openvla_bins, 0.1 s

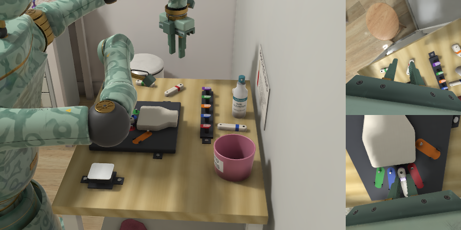R -139 9 1212, 2 82 58, 1 58 -82, 17. L 13 -203 1385, 2 82 58, 71 40 -59, 32. Base. Camera 725, -2 -82 -57

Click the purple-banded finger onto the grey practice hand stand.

128 128 128 128 128 128 62 128 128 128 128 128 128 73 128 128 128
